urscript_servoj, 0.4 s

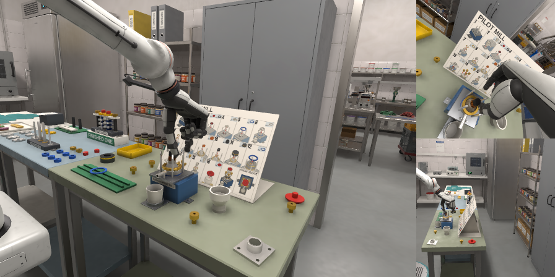R joints 27 -3 122 23 35 -60, 550 -156 152, 0 -1 -100, 100 1 0, 25, tips 15 34 176, 22 99 178, 9 62 106, -14 57 94, -30 55 85. Torso joints 514. Base. Camera 3 -630 371, 80 55 -25, 57 -82 5
servoj([0.4627, -0.0547, 2.1367, 0.4064, 0.6192, -1.0514])
rq_move(209)
set_thumb([0.015, 0.034, 0.176])
set_index([0.022, 0.099, 0.178])
set_middle([0.009, 0.062, 0.106])
set_ring([-0.014, 0.057, 0.094])
set_little([-0.030, 0.055, 0.085])
set_torso([0.514])
set_base([0.000, 0.000, 0.0000])

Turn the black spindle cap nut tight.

servoj([0.4054, -0.0602, 2.1410, 0.3646, 0.5956, -0.9507])
rq_move(208)
set_thumb([0.026, 0.034, 0.176])
set_middle([0.009, 0.062, 0.105])
set_ring([-0.014, 0.058, 0.093])
set_little([-0.030, 0.055, 0.084])
